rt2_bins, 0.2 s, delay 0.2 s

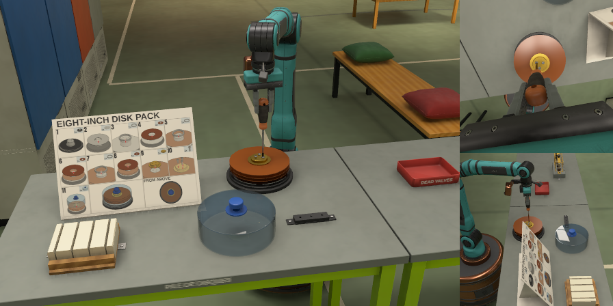R 590 -25 251, -1 0 -100, 35 -94 0, 31. Base. Camera 1937 139 814, -87 -18 -47, -18 98 -3

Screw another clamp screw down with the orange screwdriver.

0 128 128 128 128 129 211 205 128 128 128
